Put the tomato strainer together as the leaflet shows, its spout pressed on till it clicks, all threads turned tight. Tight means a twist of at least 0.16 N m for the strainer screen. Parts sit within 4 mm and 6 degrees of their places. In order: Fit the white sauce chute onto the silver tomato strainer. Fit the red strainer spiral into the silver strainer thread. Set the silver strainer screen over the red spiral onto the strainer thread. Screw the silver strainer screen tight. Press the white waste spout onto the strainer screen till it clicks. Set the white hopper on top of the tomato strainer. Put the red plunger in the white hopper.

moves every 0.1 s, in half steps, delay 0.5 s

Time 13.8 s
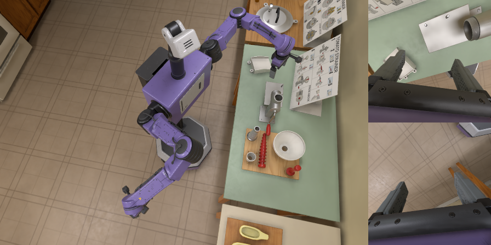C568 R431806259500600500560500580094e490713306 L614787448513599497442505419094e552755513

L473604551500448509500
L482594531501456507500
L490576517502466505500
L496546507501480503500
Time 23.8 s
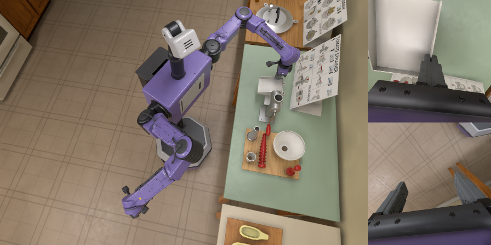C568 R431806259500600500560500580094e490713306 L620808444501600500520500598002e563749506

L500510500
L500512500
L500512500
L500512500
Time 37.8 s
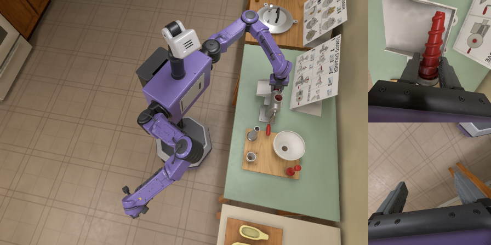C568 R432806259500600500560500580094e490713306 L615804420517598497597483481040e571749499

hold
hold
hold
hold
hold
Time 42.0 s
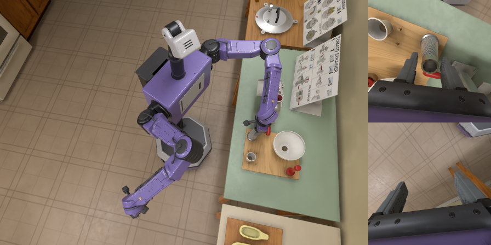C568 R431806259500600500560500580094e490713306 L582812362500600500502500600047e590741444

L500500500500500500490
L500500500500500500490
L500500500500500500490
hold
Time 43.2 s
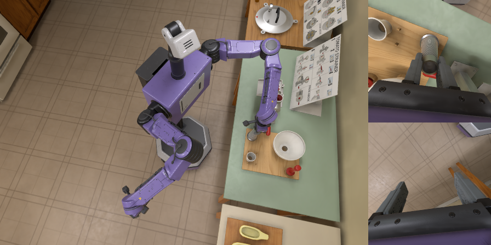C568 R431806259500600500560500580094e490713306 L582813362500600500502500600031e590741444

L542388547470456497500e485476607
L548384553463450500500e478486616
L549384555462450502500e471496615
L550392563462450506500
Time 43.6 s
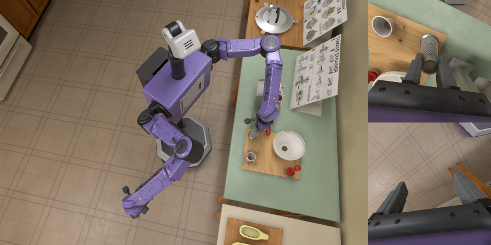C568 R431806259500600500560500580094e490713306 L583801363501600498499502600031e589734449

L548400573461452508500
L547412587460452510500
L548424598459454511500
L546442609459456516500
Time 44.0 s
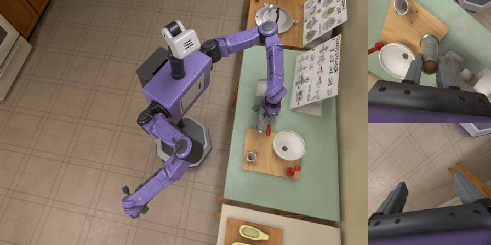C568 R432806259500600500560500580094e490713306 L591780371506597478471523593031e585731470

L544456617460458518500
L541470622458458522500
L538480623457460524500
L535490625457462526500
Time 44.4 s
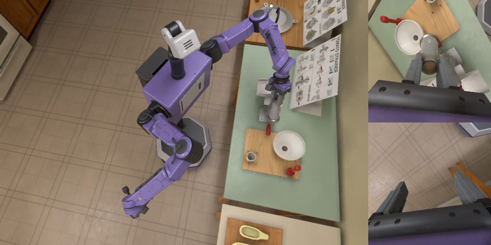C568 R431806259500600500560500580094e490713306 L600761385512589456443542571031e576737492

L534498627456464528500e400572547
L531510628455468530500
L526522628454470532500
L520536622454472532500
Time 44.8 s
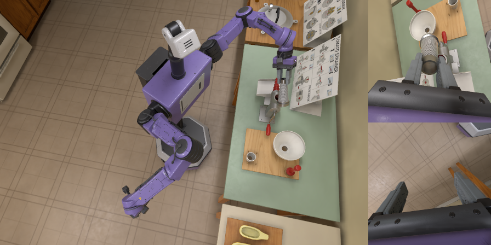C568 R432806259500600500560500580094e490713306 L608753408516575436422549538031e559752509

L516550617455474534500e417560504
L509566609454478536500e424558496
L501578599453482538500e433554489
L494590587453484538500e436546487
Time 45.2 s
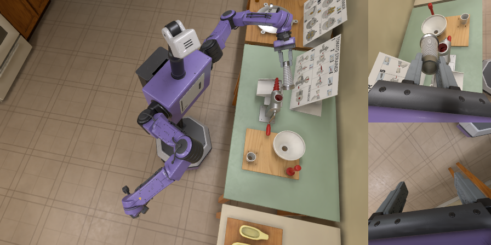C568 R431806259500600500560500580094e490713306 L614753432520557421408540505031e540766516

L490598579453486538500
L487604571452490540500e457506499
L486604566455494539500e475476511
L487598550463496532500e493464517
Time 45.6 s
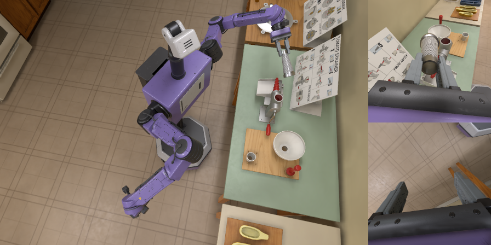C568 R431806259500600500560500580094e490713306 L616763454523536410403515481031e525777516

L489590531475496525500e503474511
L491576504486498513500e510492503
L492562486494500506500e509498500
L495536484e506496501
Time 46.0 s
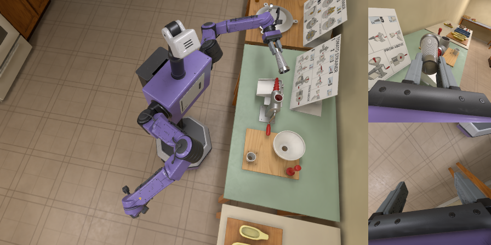C568 R431806259500600500560500580094e490713306 L614782469525512404405483474031e517779515

L498514492e504500500
hold
hold
hold
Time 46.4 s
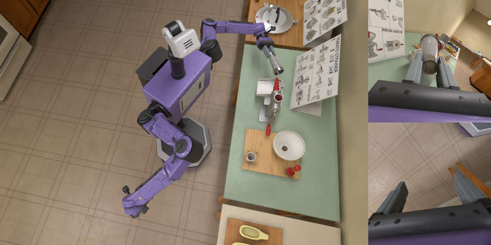C568 R432806259500600500560500580094e490713306 L612799474526500403409466476031e518776516

L505500475500510500500
L510500450498520499500
L516500435500528500500
L520498436500532500500
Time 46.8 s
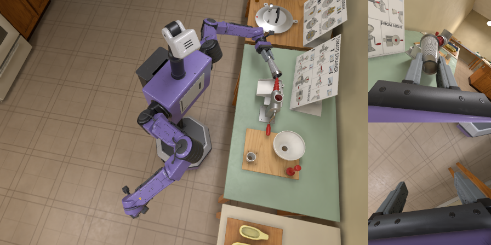C568 R431806259500600500560500580094e490713306 L612802472525500403409465476031e518776516

L526500439500540500500
L531500442498544499500
L530498448500540500500e615478464
L523498451502530501500
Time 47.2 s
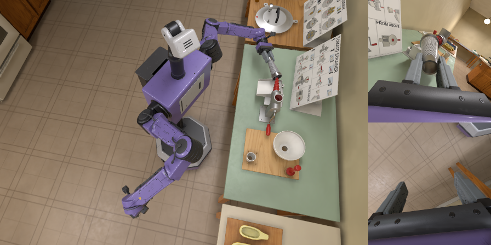C568 R431806259500600500560500580094e490713306 L613802466517500401407466484031e526776516

L508498454
L497498457500506500500
L492498470
hold
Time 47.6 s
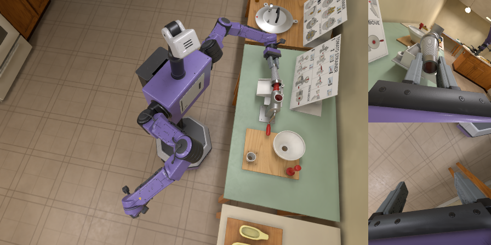C568 R431806259500600500560500580094e490713306 L618802455491499400406466509031e547772511

hold
hold
hold
L499500497
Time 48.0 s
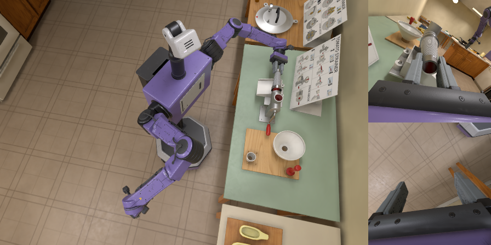C568 R432806259500600500560500580094e490713306 L620802446480500402408465518031e553770509

L499500493
L499500490
L499498490500498500500
L497498489
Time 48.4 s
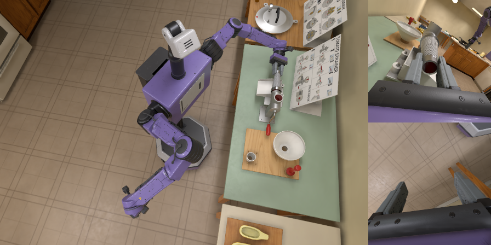C568 R432806259500600500560500580094e490713306 L619802445480500402408465518031e553770509

L497498489
L497498489
L497500489
L498500492
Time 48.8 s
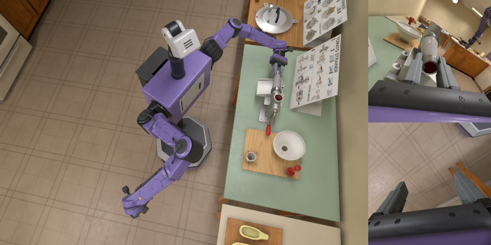C568 R431806259500600500560500580094e490713306 L619802444480500402408465518031e553770509

L500500500
hold
hold
hold
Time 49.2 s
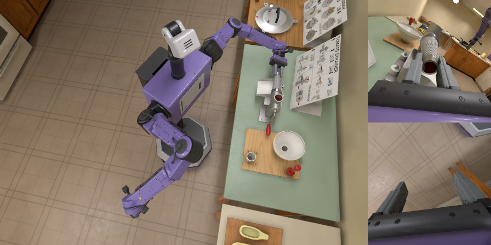C568 R431806259500600500560500580094e490713306 L619802442481500402408465518031e552770509

hold
hold
L501498498493500468500
L501498498485502437500
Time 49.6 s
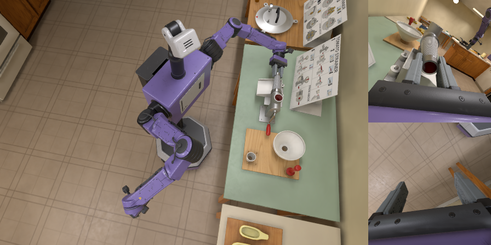C568 R431806259500600500560500580094e490713306 L619802442481500402408465518031e552770509

L501500498480502406500e485544489
L501500498479502391500
L501500498477500383500e480564479
L501500498476500380500
